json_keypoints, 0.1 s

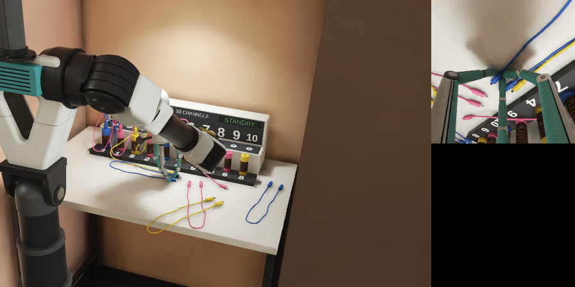R 534 -176 11, 1 -21 -98, 99 15 -3, 11, tips 0 -20 199, 6 3 197, -8 3 200. Base. Camera -886 -646 864, 88 19 -43, 25 -97 8
{"arm": {"points": [533.0, -150.6, 128.0, 518.6, -178.1, 11.0, 548.9, -173.4, 10.2], "thumb": [0.0, -19.8, 198.7], "index": [5.7, 2.6, 197.4], "middle": [-8.4, 3.3, 199.9]}, "base": [0.0, 0.0, 0.000]}

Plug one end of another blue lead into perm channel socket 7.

{"arm": {"points": [530.7, -153.0, 113.8, 516.5, -180.5, -3.1, 545.3, -175.9, -4.0], "thumb": [0.0, -19.2, 198.7], "index": [6.2, 3.7, 198.4], "middle": [-1.5, 1.0, 198.2]}, "base": [0.0, 0.1, 0.000]}
